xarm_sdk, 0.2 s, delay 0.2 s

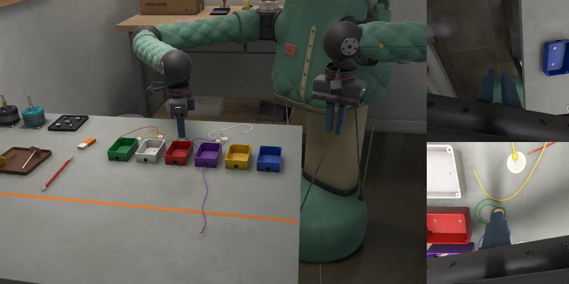R 776 93 30, 0 0 -100, -59 -80 0, 0. L 599 501 131, 0 0 -100, 30 -95 0, 13. Camera 1377 1035 569, -54 -71 -46, -78 62 -4
right.set_servo_cartesian([775.8, 92.5, 30.1, 179.9, 0.1, -36.4])
right.set_gripper_position(0)
left.set_servo_cartesian([599.1, 501.2, 131.4, -180.0, -0.1, 17.5])
left.set_gripper_position(100)

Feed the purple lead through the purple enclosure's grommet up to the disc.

right.set_servo_cartesian([773.8, 102.6, 32.4, 180.3, 0.0, -72.2])
left.set_servo_cartesian([599.2, 501.1, 131.4, -180.0, -0.1, 17.5])
